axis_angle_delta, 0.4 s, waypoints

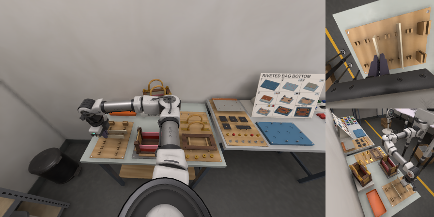R 606 350 84, 0 1 -100, 100 1 0, 4. Base. Camera 252 3 660, 72 3 -70, 4 -100 0

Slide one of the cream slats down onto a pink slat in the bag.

position: 0.8 -7.3 9.8; rotation: -0.78 0.62 -0.09 0.2; gripper: 0.0
base: 0.0 0.0 0.0
